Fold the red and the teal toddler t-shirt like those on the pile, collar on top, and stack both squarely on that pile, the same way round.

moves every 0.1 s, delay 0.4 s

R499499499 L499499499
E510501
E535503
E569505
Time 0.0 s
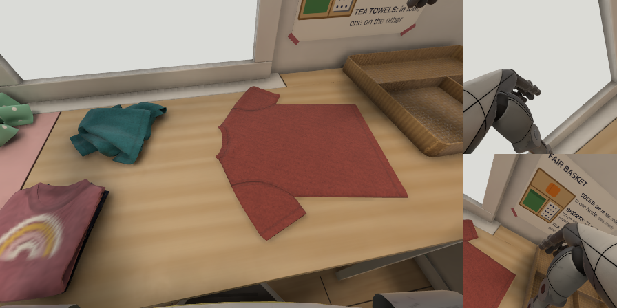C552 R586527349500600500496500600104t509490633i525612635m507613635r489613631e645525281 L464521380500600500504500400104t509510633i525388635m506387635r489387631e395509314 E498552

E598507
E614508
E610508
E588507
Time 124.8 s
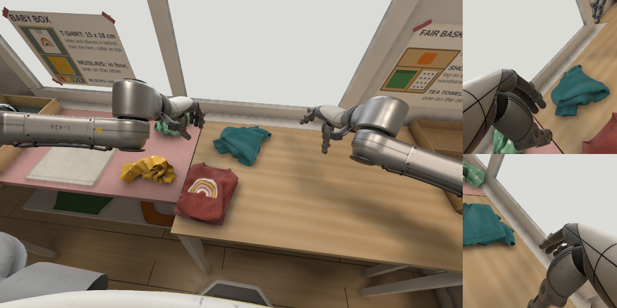C552 R567619365495599513470486594104t509490633i525612635m507613635r489614631e642577273 L471611362508599509453511413036t514475634i525423635m506423635r489422631e370557307 E509552

R501501504504490503500t502510500i500490500m500490500r500490500
R501503505504489503500t502510500i500490500m500489500r500489500
R499504506505488504500t502509500i500490500m500489500r500489500
R498505507505487504500t502509500i500490500m500489500r500490500
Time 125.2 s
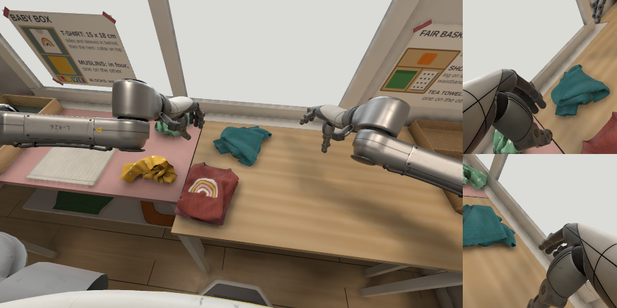C552 R567619366494599515467484593100t509494634i525608636m507611635r489611631e643577273 L471611362508599509453511413036t514475634i525423635m506423635r489422631e370557307 E509552

R497507507505487504500t502510500i500490500m500489500r500490500
R496507507505487504500t502510500i500490500m500489500r500489500
R495507507505487504500t502510500i500490500m500489500r500489500
R495508507505487504500t501508500i500495500m500495500r500495500
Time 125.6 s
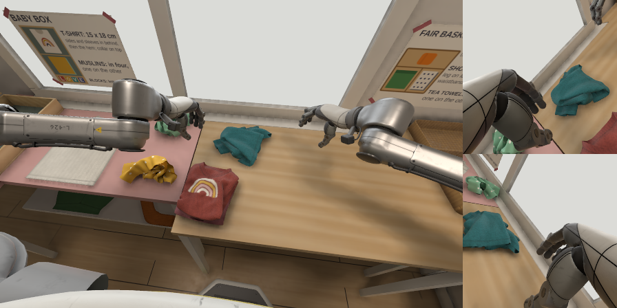C552 R566620369487597519452477585074t511506634i525595636m507597635r489598631e644575271 L471611362508599509453512413036t514475634i525423635m506423635r489422631e370557307 E509552

R494509508505487504500t500502500i500497500m500495500r500495500
R494508508505489503500t500498500m499500500e493474523
R495508508504490502500t500506499i500494499m500497500e490486522
R492509508504489503500t500502500i500499500m500499500
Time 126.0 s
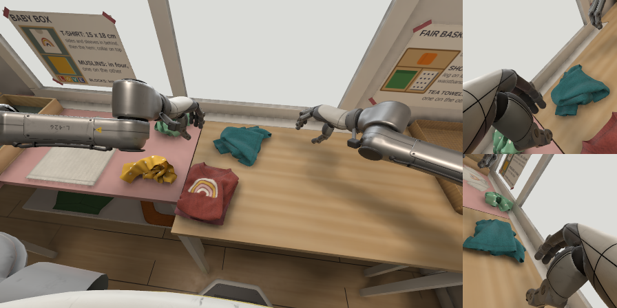C552 R564624372477595522438468572049t513518634i525582636m507583635r489584631e644571273 L471611362508599509453511413036t514475634i525423635m506423635r489422631e370557307 E509552

R487509507504488505500t500506499i500497499m500498499
R483513508503487506500t500499500i500502500m499500500
R481515510503487507500i500502500m500501500
R478516511504488507500m500501500
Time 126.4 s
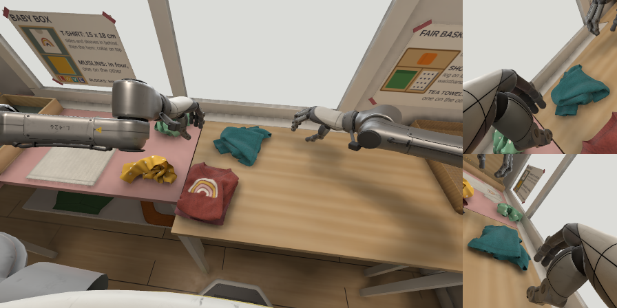C552 R562628376468592524428460557042t514521634i525578636m506580635r489579631e642562281 L471611362508599509453511413036t514475634i525423635m506423635r489422631e370557307 E509552

R476517511503489506500
R479514509502492504500e469522520
R484510506502494503500e477512514
R492504502502497502500
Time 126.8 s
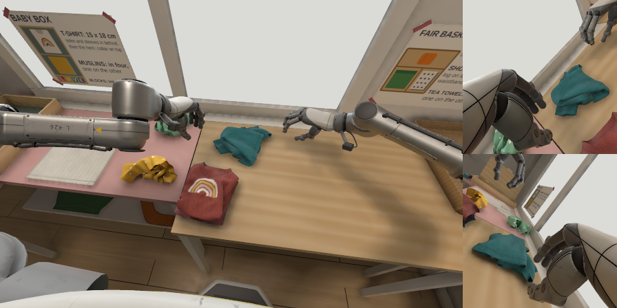C552 R554633381456587522423451541038t514524634i525577635m506579635r489579631e633581285 L471611362508599509453511413036t514475634i525423635m506423635r489422631e370557307 E509552

R498501500
R500499499500500500500
hold
hold
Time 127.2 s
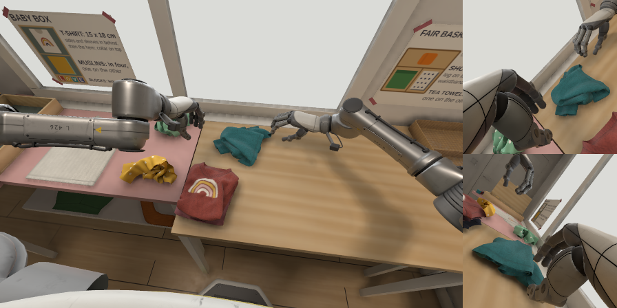C552 R545640385447582519423443528039t514523634i525578635m506579635r489579631e621592291 L471611362508599509453511413036t514475634i525423635m506423635r489422631e370557307 E509552

hold
hold
R501498499
hold
hold
